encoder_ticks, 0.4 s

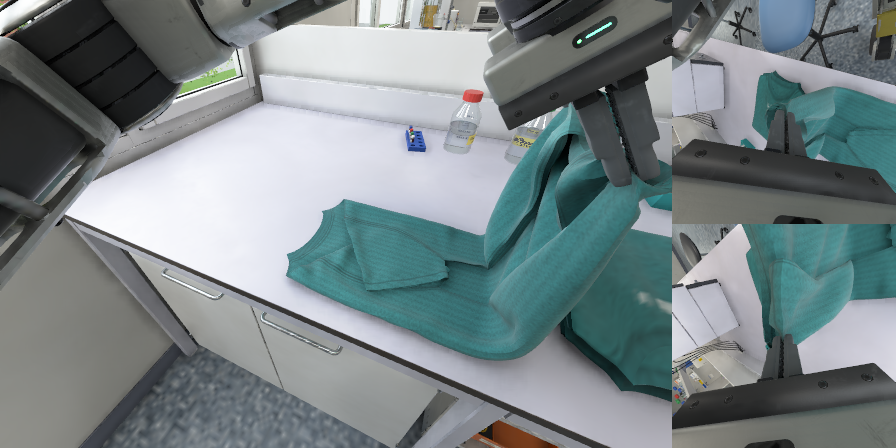R joints 129 8 -137 52 110 -114 37, 521 -260 300, -14 -64 -75, 24 72 -65, 3. L joints 106 0 -73 82 119 -70 68, 325 -195 300, -21 -62 -76, 24 72 -66, 2. Torso joints 417. Base. Head 6 41. Camera 124 8 398, 75 7 -66, 10 -100 0
3518,2135,494,2645,3301,751,2474,3,3259,2051,1220,2984,3407,1247,2825,2,417,0,0,2048,2112,2518

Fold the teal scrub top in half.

3490,2094,521,2623,3297,782,2509,2,3245,2116,1201,3027,3416,1234,2800,2,417,0,0,2048,2112,2518
